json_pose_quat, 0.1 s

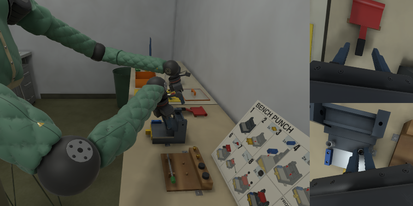R 748 197 869, 29 18 -94, 54 -84 0, 15. L 835 502 869, 37 5 -93, 12 -99 0, 57. Base. Camera 700 -637 1349, -2 91 -41, 100 4 3
{"right": {"position": [0.748, 0.197, 0.869], "rotation": [0.048, -0.944, -0.279, -0.167], "gripper": 0.015}, "left": {"position": [0.835, 0.502, 0.869], "rotation": [0.013, -0.981, -0.057, -0.187], "gripper": 0.057}, "base": [0.000, 0.000, 0.000]}

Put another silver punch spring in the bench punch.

{"right": {"rotation": [0.048, -0.944, -0.279, -0.168], "gripper": 0.027}}
